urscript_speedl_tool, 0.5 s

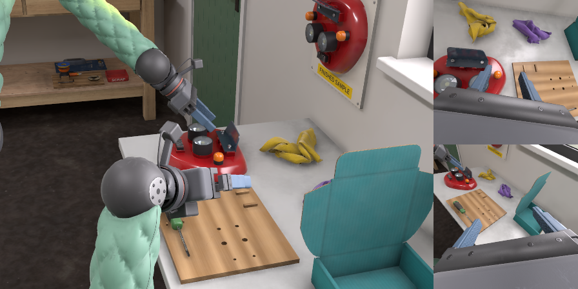R 13 517 821, 53 43 73, 83 -42 -36, 110. L 6 661 1372, 71 70 -3, 1 -5 -100, 58. Camera 1608, 2 47 88, 100 -4 0

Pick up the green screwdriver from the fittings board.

speedl(in_tool([-0.002, 0.001, -0.001, 0.00, 0.00, 0.00]), a=5) # right
rq_move(0) # right
speedl(in_tool([0.036, 0.072, -0.004, -0.47, 0.06, 0.39]), a=5) # left
rq_move(120) # left
